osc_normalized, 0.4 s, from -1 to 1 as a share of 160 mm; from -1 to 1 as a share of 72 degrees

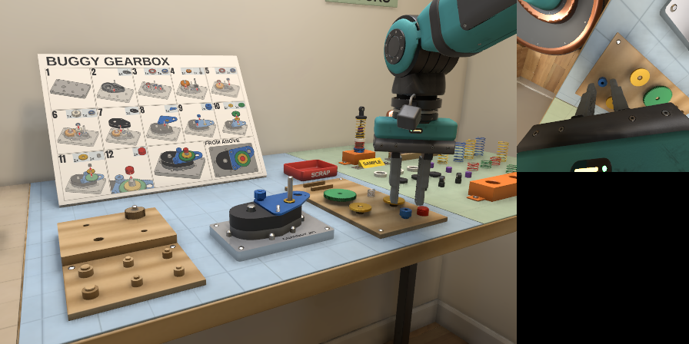R 354 -192 845, 0 0 -100, 88 48 0, 26. Camera 132 411 1044, 64 -73 -26, -75 -66 0

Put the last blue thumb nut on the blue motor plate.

[0.000, -0.003, -0.109, 0.000, 0.000, 0.000, 0.52]
